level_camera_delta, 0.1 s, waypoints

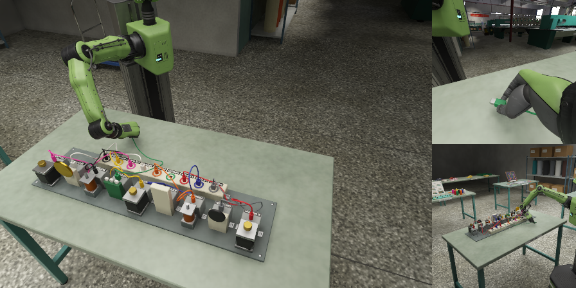R -397 758 942, -23 84 49, 88 -3 47, 3, tips 16 34 124, 16 59 125, 7 44 66, -10 41 57. Base. Camera 796, -1 66 75, 100 1 0

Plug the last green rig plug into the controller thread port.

R538445472484521491497t500509497i501491497m500500498r500501499 B500500500
